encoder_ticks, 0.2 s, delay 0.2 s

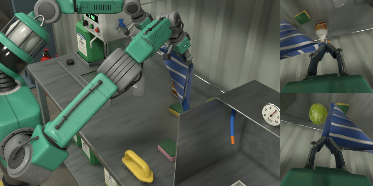R joints 130 4 48 51 -53 -66 32, 723 -127 341, 50 1 -87, -6 100 -2, 2. L joints 135 -3 31 51 -34 -61 31, 718 121 343, 50 1 -87, -2 100 0, 3. Torso joints 278. Base. Camera -67 -1011 950, 45 71 -55, 84 -54 0
3525,2093,2594,2626,1440,1297,2409,2,3587,2016,2400,2630,1659,1351,2398,3,278,0,0,2048

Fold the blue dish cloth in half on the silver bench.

3509,2081,2615,2590,1439,1260,2230,0,3587,2016,2400,2630,1659,1351,2398,0,278,0,0,2048
